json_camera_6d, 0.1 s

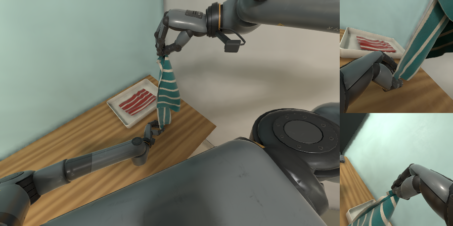R -24 -187 340, -56 34 76, -80 -46 -39, 0, tips 16 43 122, 24 49 124, 6 49 125, -13 47 121. L -52 81 681, 71 -14 69, 56 71 -44, 23, tips 17 -27 123, 25 -67 124, 6 -67 124, -14 -67 121. Base. Head -22 58. Camera 1487, 0 -53 -85
{"right": {"position": [-0.024, -0.187, 0.340], "rotation": [-0.216, 0.824, -0.524, -0.800, -0.457, -0.388], "gripper": 0.000, "thumb": [0.016, 0.043, 0.122], "index": [0.024, 0.049, 0.124], "middle": [0.006, 0.049, 0.125], "ring": [-0.013, 0.047, 0.121]}, "left": {"position": [-0.052, 0.081, 0.681], "rotation": [0.426, -0.695, -0.579, 0.557, 0.706, -0.437], "gripper": 0.023, "thumb": [0.017, -0.027, 0.123], "index": [0.025, -0.067, 0.124], "middle": [0.006, -0.067, 0.124], "ring": [-0.014, -0.067, 0.121]}, "base": [0.000, 0.000, 0.000], "head": [-0.385, 1.011]}

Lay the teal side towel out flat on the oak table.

{"right": {"position": [-0.024, -0.187, 0.340], "rotation": [-0.216, 0.824, -0.524, -0.800, -0.457, -0.389], "gripper": 0.000, "thumb": [0.023, 0.078, 0.101], "index": [0.022, 0.028, 0.113], "middle": [0.006, 0.035, 0.117], "ring": [-0.013, 0.047, 0.121]}, "left": {"position": [-0.052, 0.081, 0.681], "rotation": [0.426, -0.695, -0.579, 0.557, 0.706, -0.437], "gripper": 0.017, "thumb": [0.017, -0.030, 0.123], "index": [0.025, -0.063, 0.124], "middle": [0.006, -0.062, 0.124], "ring": [-0.014, -0.062, 0.121]}, "base": [0.000, 0.000, 0.000], "head": [-0.383, 1.011]}
